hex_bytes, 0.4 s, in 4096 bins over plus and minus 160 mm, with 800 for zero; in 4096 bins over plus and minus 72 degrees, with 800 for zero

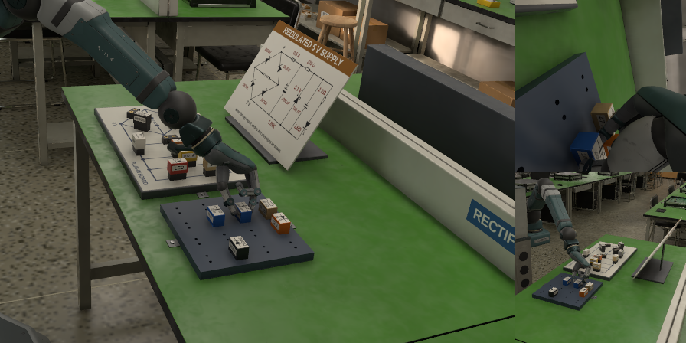R 33 642 1140, 23 83 -51, 91 0 41, 9, tips 15 30 124, 15 64 125, 7 44 73. Base. Camera 664, 4 44 90, 100 -10 0

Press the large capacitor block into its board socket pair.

7458016F1800800800FFF81D8F975F83470F7578018027E3800800800
